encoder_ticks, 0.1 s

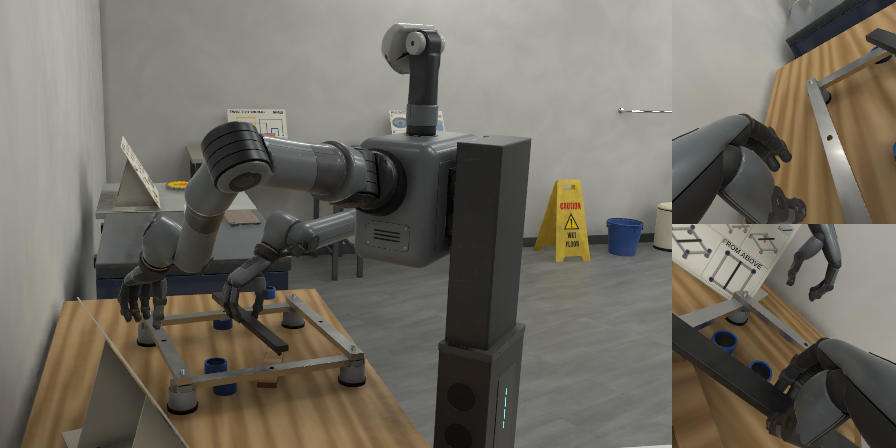R joints 44 38 -73 117 39 -52 29, 430 89 115, -6 6 -100, 48 88 2, 24, tips 17 27 123, 25 68 124, 6 68 124, -14 67 121. L joints 73 103 -111 127 37 -20 58, 495 333 166, 0 1 -100, -95 30 0, 44, tips 17 -17 124, 26 -77 125, 6 -77 125, -15 -77 121. Torso joints 734. Base. Camera -602 1421 712, 50 -84 -22, -86 -52 3
2553,2481,1217,3375,2494,1459,2377,24,17,27,123,25,68,124,6,68,124,-14,67,121,2879,3222,789,3490,2471,1825,2707,44,17,-17,124,26,-77,125,6,-77,125,-15,-77,121,734,0,0,2048

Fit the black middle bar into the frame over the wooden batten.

2524,2468,1219,3371,2431,1443,2434,9,20,56,113,24,50,119,6,60,122,-14,61,119,2879,3221,789,3490,2470,1824,2708,44,17,-17,124,26,-77,125,6,-77,124,-15,-77,121,734,0,0,2048
